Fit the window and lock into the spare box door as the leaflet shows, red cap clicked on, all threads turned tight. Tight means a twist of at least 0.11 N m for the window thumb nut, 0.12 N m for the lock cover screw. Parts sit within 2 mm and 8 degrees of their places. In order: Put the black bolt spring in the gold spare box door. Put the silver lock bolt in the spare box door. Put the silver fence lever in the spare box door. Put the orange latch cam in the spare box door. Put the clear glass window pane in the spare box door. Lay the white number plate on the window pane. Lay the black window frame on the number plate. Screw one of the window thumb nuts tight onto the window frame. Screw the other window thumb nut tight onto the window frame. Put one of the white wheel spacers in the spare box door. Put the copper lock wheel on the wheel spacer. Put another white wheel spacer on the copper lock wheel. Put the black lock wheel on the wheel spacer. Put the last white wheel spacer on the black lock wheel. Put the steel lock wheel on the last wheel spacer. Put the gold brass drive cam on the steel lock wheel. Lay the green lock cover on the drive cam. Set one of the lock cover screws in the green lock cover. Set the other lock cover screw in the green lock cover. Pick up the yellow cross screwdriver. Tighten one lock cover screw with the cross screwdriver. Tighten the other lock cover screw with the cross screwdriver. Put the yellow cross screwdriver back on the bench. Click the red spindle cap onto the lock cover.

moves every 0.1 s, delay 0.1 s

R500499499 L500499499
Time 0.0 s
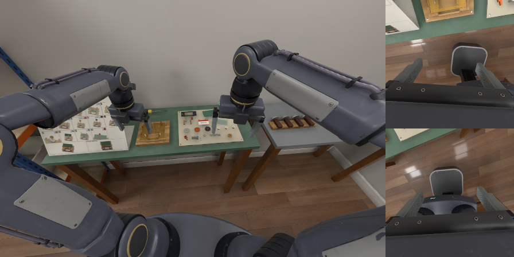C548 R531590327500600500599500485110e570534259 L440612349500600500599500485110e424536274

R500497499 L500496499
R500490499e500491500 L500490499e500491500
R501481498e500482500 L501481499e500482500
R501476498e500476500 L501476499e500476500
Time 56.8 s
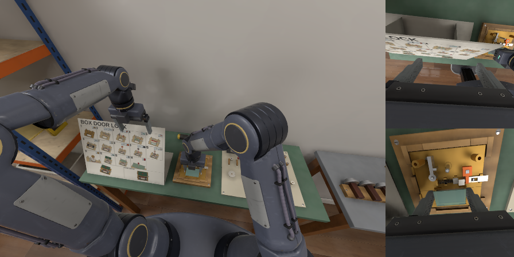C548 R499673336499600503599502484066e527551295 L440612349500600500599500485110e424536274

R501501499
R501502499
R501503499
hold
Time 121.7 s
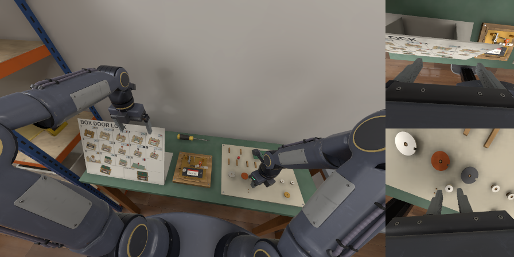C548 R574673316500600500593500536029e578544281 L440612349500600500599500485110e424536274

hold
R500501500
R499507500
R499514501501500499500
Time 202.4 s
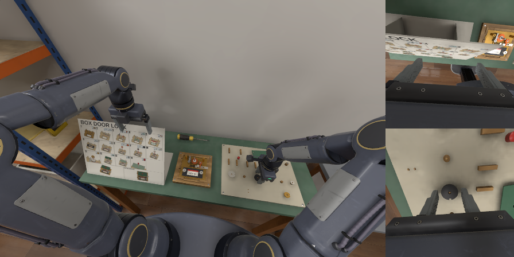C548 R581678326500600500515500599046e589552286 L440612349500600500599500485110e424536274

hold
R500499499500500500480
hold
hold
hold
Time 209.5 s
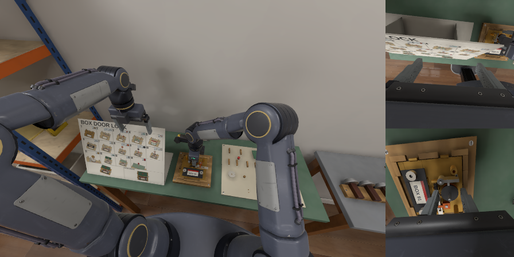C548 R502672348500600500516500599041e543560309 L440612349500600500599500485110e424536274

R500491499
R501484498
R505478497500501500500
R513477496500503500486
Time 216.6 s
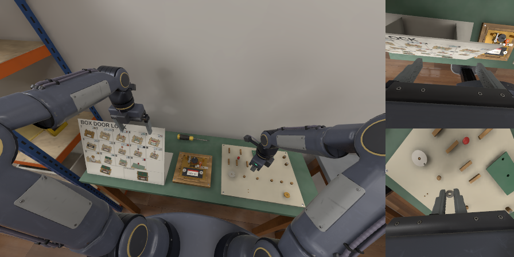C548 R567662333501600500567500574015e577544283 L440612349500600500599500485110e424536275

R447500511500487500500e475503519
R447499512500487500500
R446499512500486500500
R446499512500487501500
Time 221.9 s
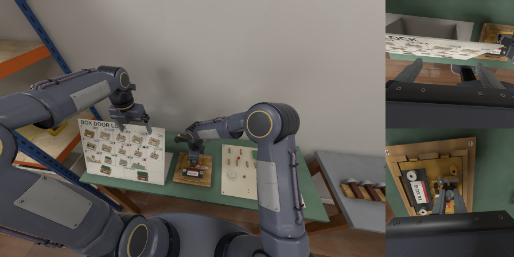C548 R502671349500600500516500599015e544560308 L440612349500600500599500485110e424536274

hold
hold
R500499499
R500495499
R500489499
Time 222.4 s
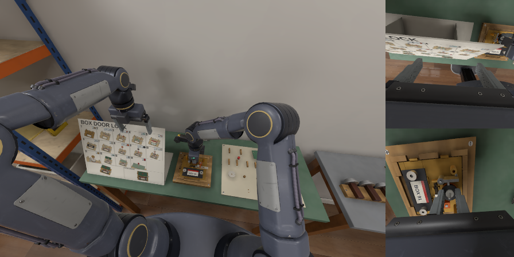C548 R502671349500600500516500599021e544560308 L440612349500600500599500485110e424536274

R503482498
R507477496
R518480493500500500525
R532489488
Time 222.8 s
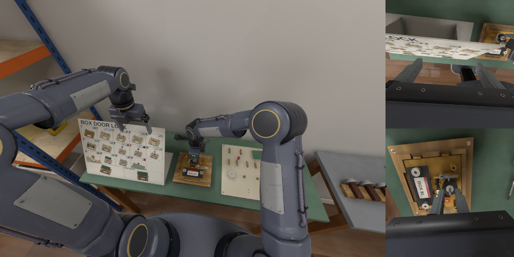C548 R503664348500600500516500599021e548555304 L440612349500600500599500485110e424536274

R543497484
R549499482
R551500481
R551500481
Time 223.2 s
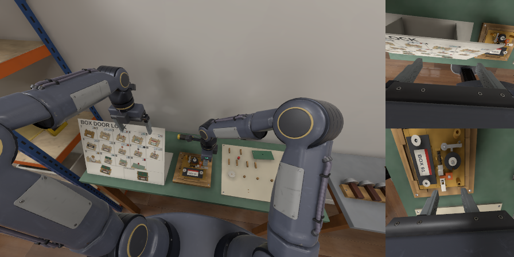C548 R520663342499600500516500599046e560549297 L440612349500600500599500485110e424536274

R551500481
R550500481
R545507483
R536518487500499499500
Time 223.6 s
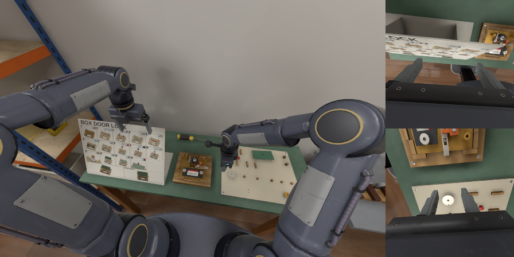C548 R541663334499600500516500599046e571546289 L440612349500600500599500485110e424536274

R524524491
R512523495
R504514498
R501506499
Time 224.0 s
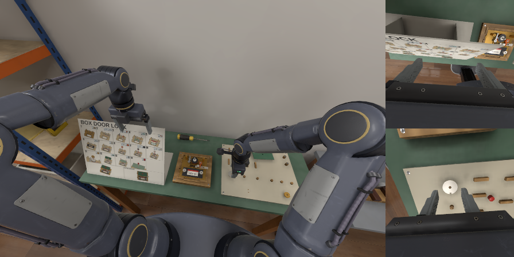C548 R549672331500600500515500599046e573549293 L440612349500600500599500485110e424536274

hold
hold
hold
R499505499
R499511499
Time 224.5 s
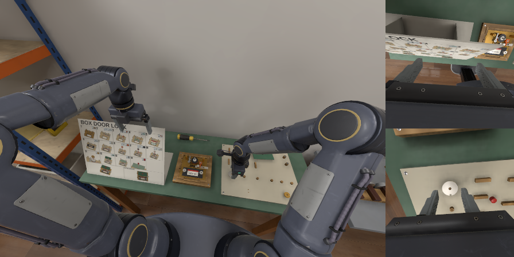C548 R549673331500600500515500599046e572550294 L440612349500600500599500485110e424536274

R499513499
R500510500
R500506499
R500502499
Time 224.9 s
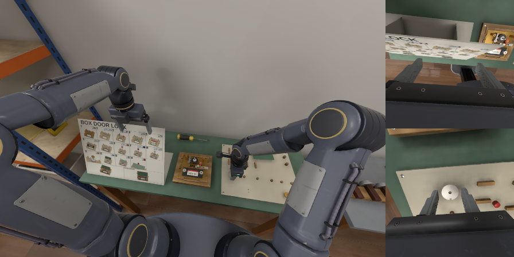C548 R549678331500600500515500599046e571552297 L440612349500600500599500485110e424536274

hold
R500499499500500500480
hold
hold
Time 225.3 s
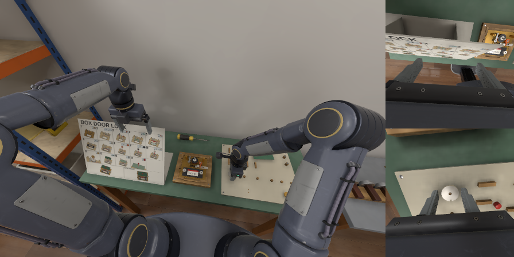C548 R549678331500600500515500599044e571552297 L440612349500600500599500485110e424536274

hold
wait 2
R501493499
R500484500
R498472500
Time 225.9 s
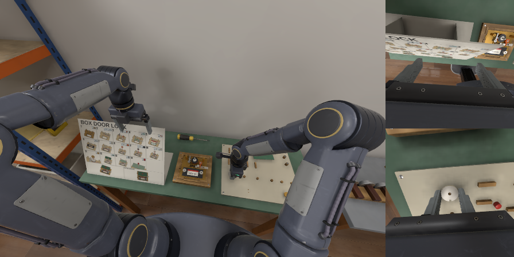C548 R549677331500600500515500599035e571552297 L440612349500600500599500485110e424536274

R494465501
R483467505
R470476510
R459487514
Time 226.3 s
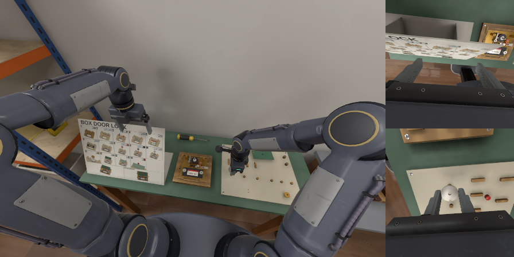C547 R546665333500600500515500599035e572546289 L440612349500600500599500485110e424536275

R453495516
R451499516
R451500516
R451499516
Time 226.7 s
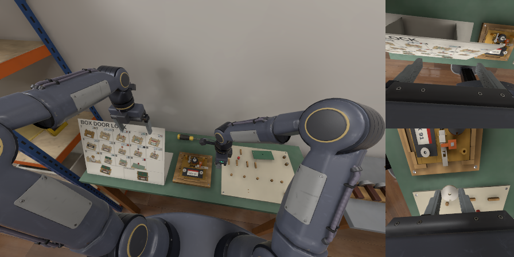C548 R525662340501600500515500599035e560549297 L440612349500600500599500485110e424536274

R452500516500501501500
R457499514
R462500512
R476502508
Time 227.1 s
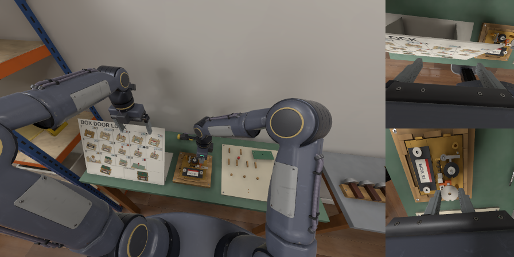C548 R508662346500600499516501599035e551553303 L440612349500600500599500485110e424536274

R488505504
hold
R500501499
hold
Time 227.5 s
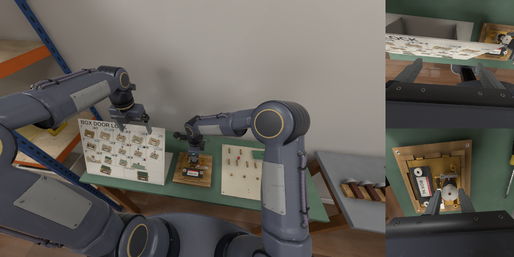C548 R501663349500600500516500599035e546556305 L440612349500600500599500485110e424536274

hold
R501500499
R501501499
R502502499
hold
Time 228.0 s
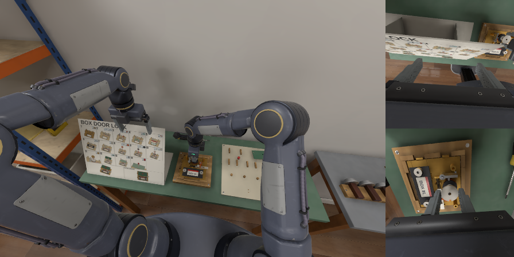C548 R501664349500600500516500599035e546557306 L440612349500600500599500485110e424536274

R501501499
R500501499
hold
R501500499
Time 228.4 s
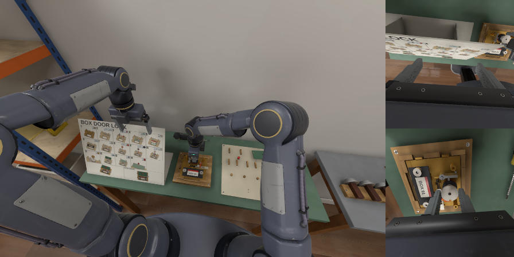C548 R502665349500600500516500599035e546557306 L440612349500600500599500485110e424536274

hold
R501500499
R501501499
R500503499
R501504499
R501504499
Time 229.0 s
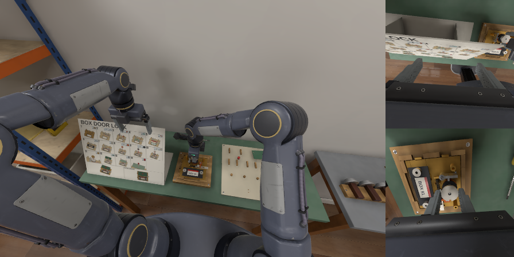C548 R502666349500600500516500599035e545557307 L440612349500600500599500485110e424536274

R501504498
R501505499
R501505499
R501504499
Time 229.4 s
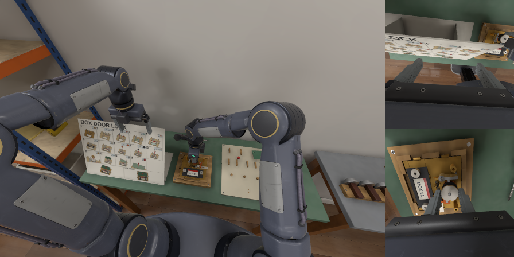C548 R502668349500600500516500599035e545558307 L440612349500600500599500485110e424536274

R501504499
R501504499
R501503499
hold
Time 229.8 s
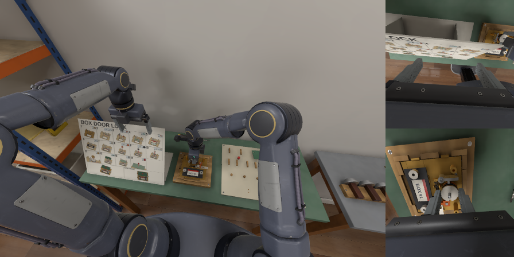C548 R502670349500600500516500599035e545559308 L440612349500600500599500485110e424536274

hold
hold
R501499499500500500510
R501499499500500500506
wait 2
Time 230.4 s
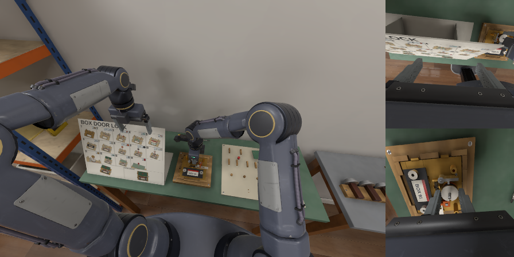C548 R502670349500600500516500599044e545559308 L440612349500600500599500485110e424536274

hold
hold
R500495499
R500488499
R504482497501500500495
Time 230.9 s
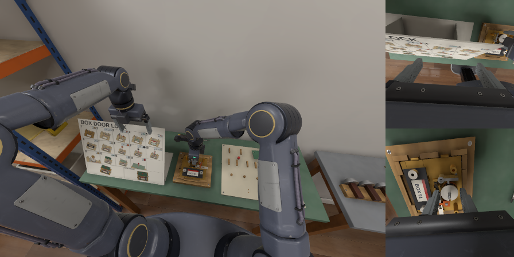C548 R502669349500600500516500599041e545558307 L440612349500600500599500485110e424536274

R512481494
R525486489500500500500
R539493484
R548498481
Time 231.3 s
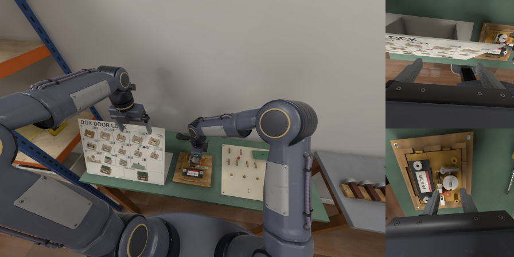C548 R508663346500600500516500599036e552553302 L440612349500600500599500485110e424536274

R553499479
R554499478
R554500478
R553500479
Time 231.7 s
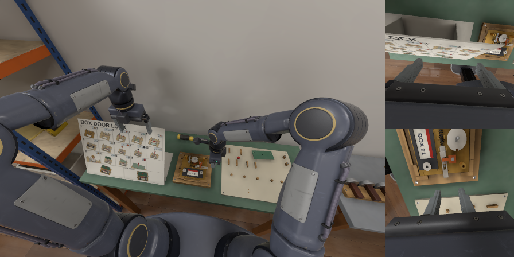C548 R529662337500600500516500599036e566547293 L440612349500600500599500485110e424536274

R552500479
R553499478
R553499478
R553499479
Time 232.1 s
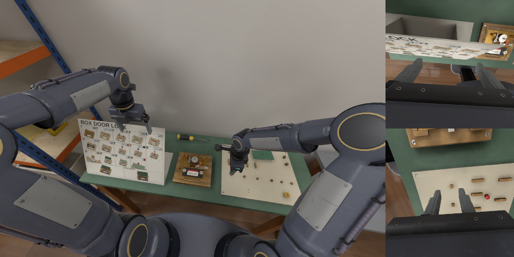C548 R551662329499600500516500599036e577544282 L440612349500600500599500485110e424536274

R553500479
R553500478
R553500478
R553499479
